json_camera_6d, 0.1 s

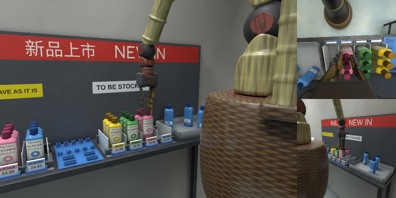R -7 55 946, 0 99 16, -87 8 -48, 25. Base. Camera 368, 0 -99 -16
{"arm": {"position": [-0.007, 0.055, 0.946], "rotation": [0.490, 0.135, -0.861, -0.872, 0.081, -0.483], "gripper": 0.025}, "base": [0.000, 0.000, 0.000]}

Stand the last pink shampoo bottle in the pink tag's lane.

{"arm": {"position": [-0.007, 0.068, 0.948], "rotation": [0.490, 0.137, -0.861, -0.872, 0.081, -0.483], "gripper": 0.019}, "base": [0.000, 0.000, 0.000]}
